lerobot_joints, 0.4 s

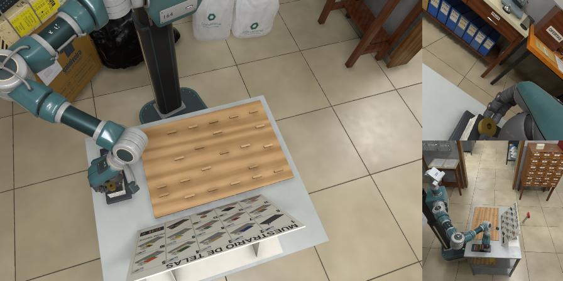R joints 92 70 -111 106 -118 102 -36, 439 -423 93, 0 -2 -100, -26 -97 2, 21, tips 16 27 124, 24 62 126, 7 62 125, -10 43 56, -22 42 51. Torso joints 676. Base. Camera 799 -317 946, -35 25 -90, 53 85 3
{"j1.pos": 91.9, "j2.pos": 69.5, "j3.pos": -111.3, "j4.pos": 105.8, "j5.pos": -118.0, "j6.pos": 101.6, "j7.pos": -36.2, "grip.pos": 21, "thumb_x.pos": 15.7, "thumb_y.pos": 26.5, "thumb_z.pos": 124.2, "index_x.pos": 24.2, "index_y.pos": 62.1, "index_z.pos": 125.8, "middle_x.pos": 6.5, "middle_y.pos": 62.1, "middle_z.pos": 124.9, "ring_x.pos": -9.8, "ring_y.pos": 43.2, "ring_z.pos": 55.6, "little_x.pos": -22.0, "little_y.pos": 42.2, "little_z.pos": 51.0, "t1.pos": 676.2, "forward.pos": 0.0, "left.pos": 0.0, "turn_left.pos": 0.0}

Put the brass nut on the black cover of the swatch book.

{"j1.pos": 91.5, "j2.pos": 69.3, "j3.pos": -111.4, "j4.pos": 105.5, "j5.pos": -118.1, "j6.pos": 101.1, "j7.pos": -36.1, "grip.pos": 5, "thumb_x.pos": 17.5, "thumb_y.pos": 38.6, "thumb_z.pos": 121.2, "index_x.pos": 22.6, "index_y.pos": 54.0, "index_z.pos": 123.5, "middle_x.pos": 6.4, "middle_y.pos": 57.3, "middle_z.pos": 122.9, "ring_x.pos": -9.9, "ring_y.pos": 43.3, "ring_z.pos": 55.2, "little_x.pos": -21.7, "little_y.pos": 42.3, "little_z.pos": 51.2, "t1.pos": 676.2, "forward.pos": 0.0, "left.pos": 0.1, "turn_left.pos": 0.0}
